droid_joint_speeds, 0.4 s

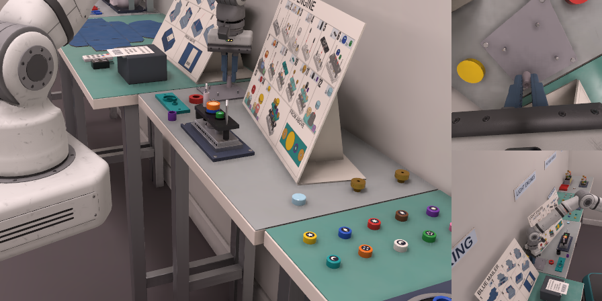R joints -22 56 69 2 52 -25, 701 266 35, 5 5 -100, -71 70 0, 12. Torso joints 471. Base. Camera -191 -827 481, 57 70 -42, 78 -62 2

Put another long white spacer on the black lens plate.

[0.04, -0.23, 0.18, 0.01, 0.05, -0.10, 0.91, 0.000, 0.000, 0.000, 0.000]
